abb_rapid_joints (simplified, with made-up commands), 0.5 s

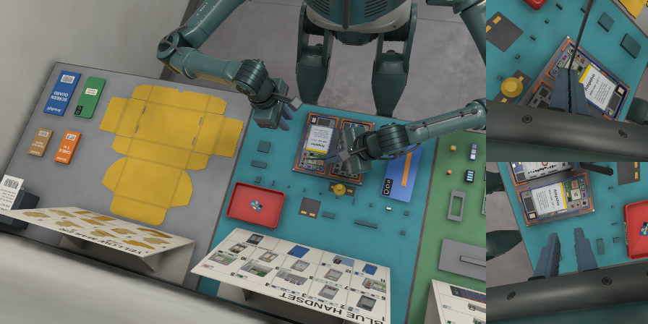R joints 70 40 -58 116 -91 99 -16, 402 -107 196, 1 26 -96, 100 -5 0, 20. L joints 56 37 -68 105 83 -57 -9, 445 7 88, 8 -68 -73, -92 -33 21, 1. Torso joints 377. Base. Camera 830 98 1178, -28 -27 -92, -24 95 -20
T_ROB_R: MoveAbsJ [70.4,39.8,-57.8,115.6,-91.3,98.9,-15.7], v10, fine, tool0;
T_ROB_R: g_MoveTo 20.0;
T_ROB_L: MoveAbsJ [56.2,37.2,-68.1,105.0,82.6,-56.9,-9.0], v10, fine, tool0;
T_ROB_L: g_MoveTo 0.9;
Set_torso [376.6];
Set_base [0.0,0.0,0.0];

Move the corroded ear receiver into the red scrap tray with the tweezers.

T_ROB_R: MoveAbsJ [72.5,32.5,-60.3,106.2,-94.3,98.5,-17.9], v100, fine, tool0;
T_ROB_L: MoveAbsJ [47.4,31.9,-62.8,96.3,98.6,-50.4,-52.4], v100, fine, tool0;
T_ROB_L: g_MoveTo 0.2;
Set_base [0.2,0.0,0.0];
